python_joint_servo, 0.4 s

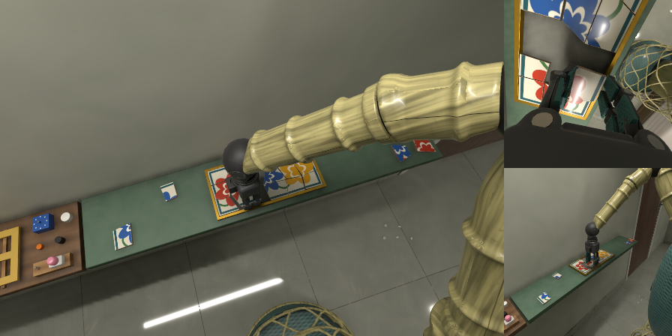R joints 147 11 33 120 141 44 -34, 596 -31 50, -1 0 -100, -100 3 1, 50. Torso joints 505. Base. Camera 320 42 856, 39 -13 -91, -39 -92 -4
arm.servo_j([2.570, 0.199, 0.578, 2.087, 2.467, 0.768, -0.595])
arm.gripper.move(0.050)
torso.move(0.505)
base.move(0.000, 0.000, 0.000)

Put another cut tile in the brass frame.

arm.servo_j([2.564, 0.192, 0.581, 2.086, 2.466, 0.761, -0.570])
arm.gripper.move(0.045)
